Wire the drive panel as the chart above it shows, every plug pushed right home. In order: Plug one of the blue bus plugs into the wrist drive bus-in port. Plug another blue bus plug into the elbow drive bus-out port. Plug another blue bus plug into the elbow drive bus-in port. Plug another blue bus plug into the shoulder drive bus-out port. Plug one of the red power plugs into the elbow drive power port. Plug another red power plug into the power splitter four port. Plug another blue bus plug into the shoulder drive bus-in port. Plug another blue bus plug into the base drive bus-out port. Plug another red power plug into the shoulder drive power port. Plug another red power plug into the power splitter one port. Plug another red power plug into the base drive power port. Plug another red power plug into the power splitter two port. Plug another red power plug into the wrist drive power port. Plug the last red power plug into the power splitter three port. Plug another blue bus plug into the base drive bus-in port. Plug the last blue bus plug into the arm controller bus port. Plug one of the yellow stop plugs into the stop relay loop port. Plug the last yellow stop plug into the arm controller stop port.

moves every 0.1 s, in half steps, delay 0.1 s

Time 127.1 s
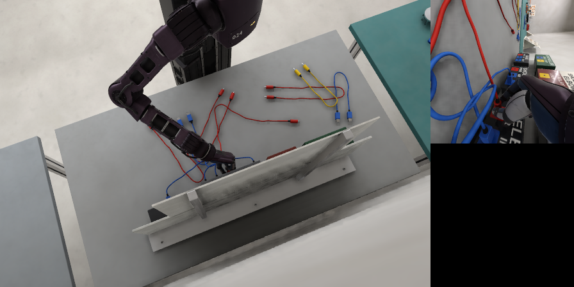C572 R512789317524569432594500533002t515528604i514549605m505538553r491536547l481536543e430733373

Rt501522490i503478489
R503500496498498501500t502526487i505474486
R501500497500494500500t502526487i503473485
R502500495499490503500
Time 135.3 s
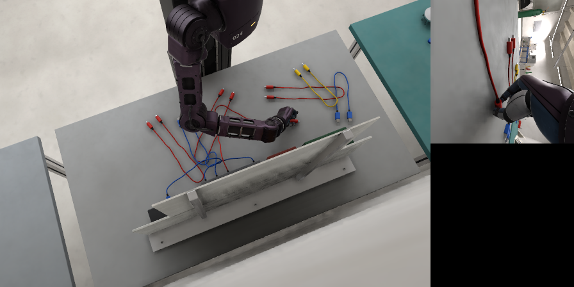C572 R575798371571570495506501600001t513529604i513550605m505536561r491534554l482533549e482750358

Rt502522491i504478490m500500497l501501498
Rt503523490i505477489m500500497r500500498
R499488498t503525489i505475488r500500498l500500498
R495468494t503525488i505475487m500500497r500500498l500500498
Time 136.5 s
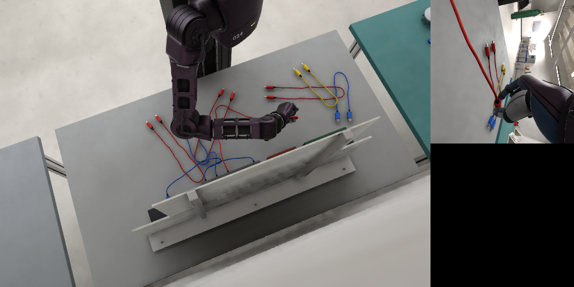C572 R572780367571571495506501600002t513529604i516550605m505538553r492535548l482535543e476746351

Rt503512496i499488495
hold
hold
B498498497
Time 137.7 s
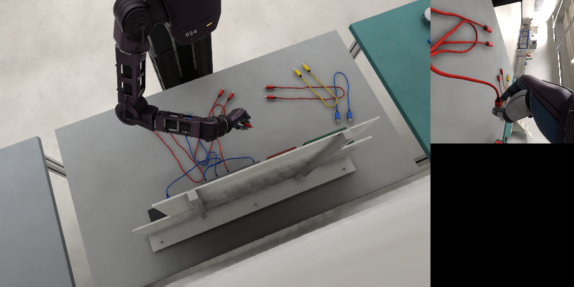C572 R519780361568570478530500595002t515529604i513550605m505538553r492536547l482535543e423746368

B467471456
B476479468
B487489483
hold
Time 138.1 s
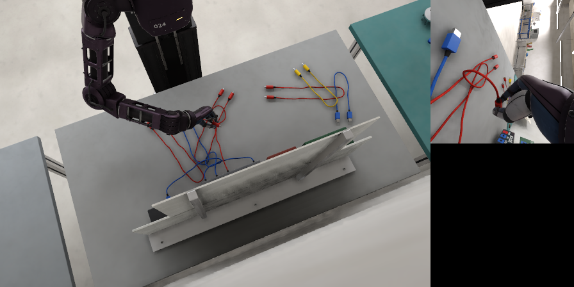C572 R498780362565570472539501592002t514529604i513550605m505538553r492536547l482535543e405746378

hold
hold
hold
hold
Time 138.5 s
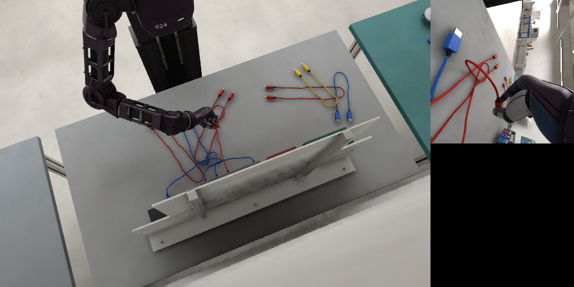C572 R499780362565571472539501592002t513529604i513550605m505538553r492536547l482535543e403746379

hold
hold
hold
R500496496500514500500
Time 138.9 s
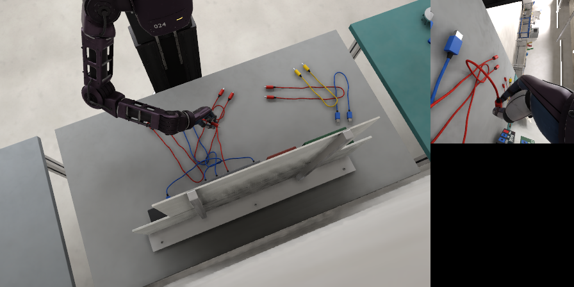C572 R498780362565571472539501592002t513529604i513550605m505538553r492536547l482535543e403746379

R497490486500530500500t500511497
R492474462500546500500
R487458435500554500500
R484448412500556500500
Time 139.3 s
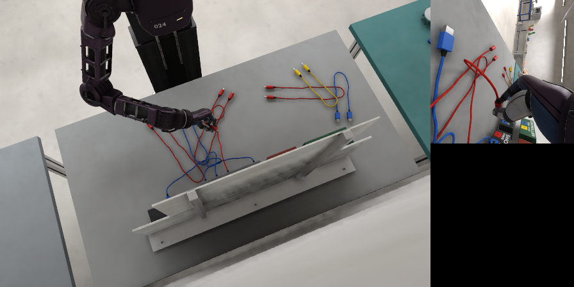C572 R496775354555571455563500578003t513528605i513550605m505538553r492536547l482535543e400746382

R485446400500554500500t500514495i502487495
R486446393499550498500t501516494i503485494e517500489
R488452392497548499500t501518493i503483493e529502485
R493462394498544501500t502520492i504480491e537502481
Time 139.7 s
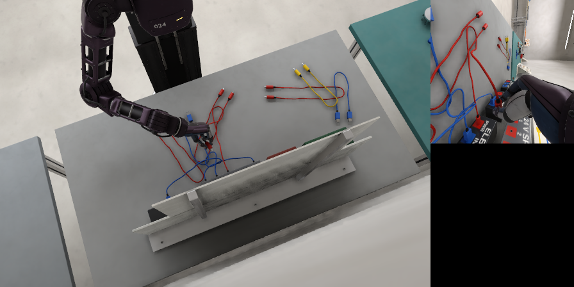C572 R492765333537570439585500552002t513529604i514550605m505538553r492536547l482535543e402746379

R500472399498540501500t502522491i504478490
R507490418500528500500t502523490i504477489
R511504438498516501500
R510506468
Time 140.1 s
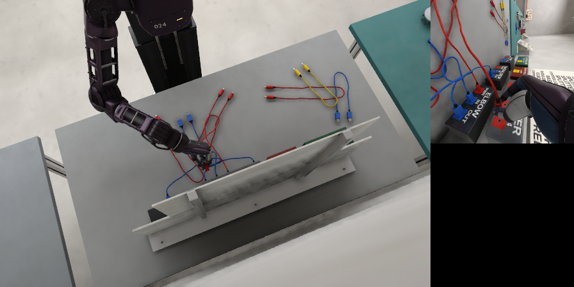C572 R492762316524571433594500534001t513529604i514550605m505538553r492536547l482535543e410746375

R505502488
R503500501500500500500t502519492i502480491
Rt502512496i501487495
Rt502509497i500489496
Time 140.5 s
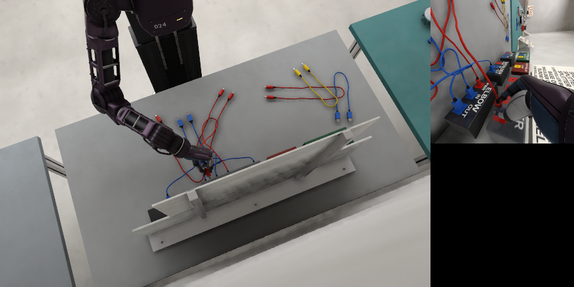C572 R492763314523570433594500533001t512530604i515550605m505538553r492536547l482535543e411745374

hold
Rt502510497
R505498497497504499500
R508498494497506499500
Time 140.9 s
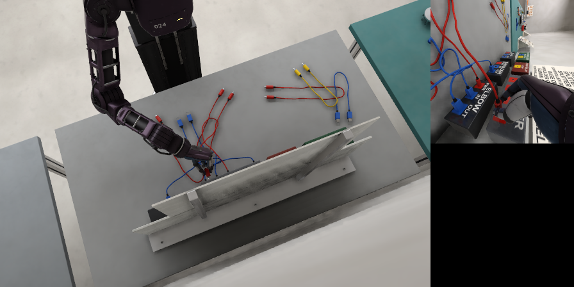C572 R493763314523570432595500532003t513528605i513549605m505538553r492536547l482535543e411745374

R508498494497506499500
R505498493
R505500493
R504500494
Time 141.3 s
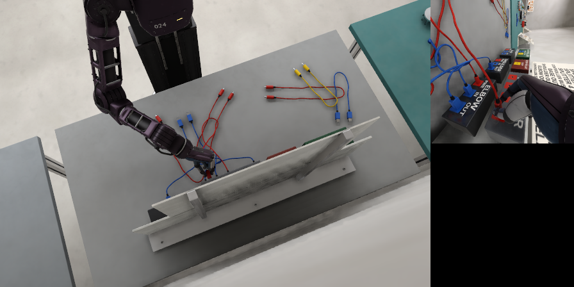C572 R493762312521569431596500530003t513528605i513549605m505538553r492536547l482535543e413746374

R504500495
R504498495
R504498495
R505500493t501514495i502488495
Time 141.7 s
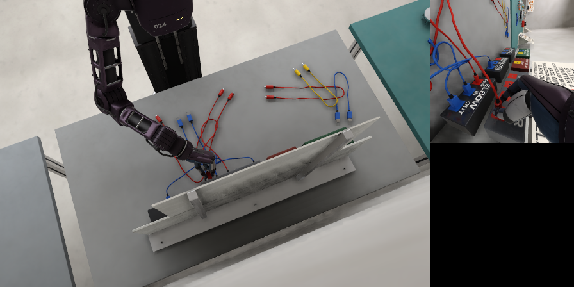C572 R494762311521569431595500530003t513528605i513549605m505538553r492536547l482535543e413745373

R504500494t501516494i503485494
Rt501519493i503483493
Rt501520492i503481492
Rt501522491i503479491
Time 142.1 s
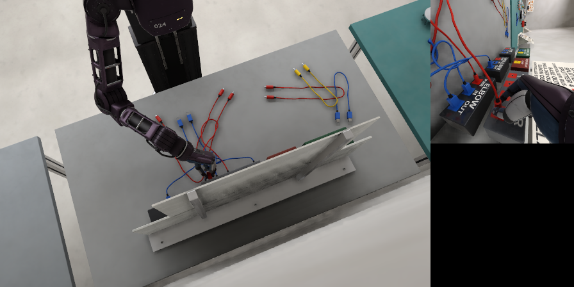C572 R494762310521569431595500530002t514529604i514549605m505538553r492536547l482535543e414745372

Rt501523490i504478490
hold
hold
hold
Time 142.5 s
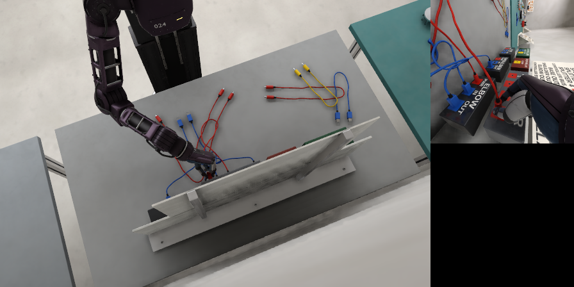C572 R494762310521569431595500530001t513529604i513549605m505538553r492536547l482535543e414745372

hold
R500500496500496500500t502525489i505476488
R499500494498492501500t502527487i505474486
R499500489498486505500t503528487i506473486
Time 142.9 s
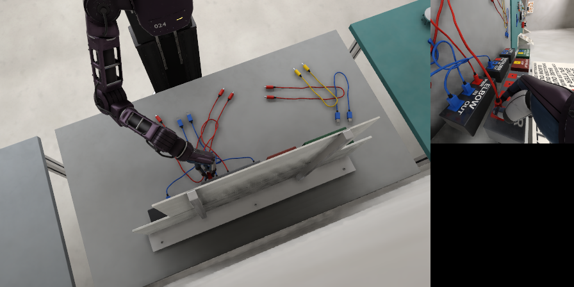C572 R494762310523569432595500532001t514529604i513549605m505538553r492536547l482535543e413744372

R501498484497484511500
R502498481496482513500
R503500480494484514500t502527487
R504500478494484514500
